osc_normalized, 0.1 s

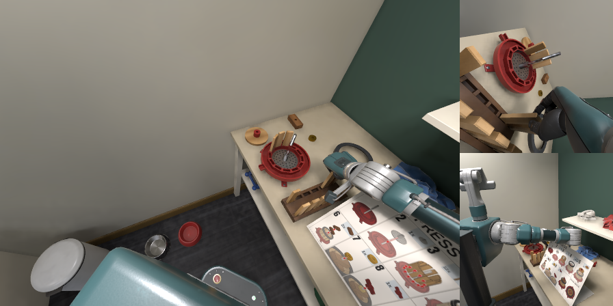R 572 -195 133, 34 -33 -88, 70 72 0, 0, tips 15 36 124, 16 55 126, 7 44 69, -10 40 61, -21 40 55. Base. Camera 122 24 693, 56 23 -80, 39 -92 0

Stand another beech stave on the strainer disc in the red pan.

[0.016, 0.075, 0.053, 0.002, -0.002, 0.084, 1.00, 0.000, 0.000, 0.000, 0.000, 0.000, 0.000, 0.000, 0.000, 0.000, 0.000, 0.000, 0.000, 0.000, 0.000, 0.000, 0.000, 0.000, 0.000]
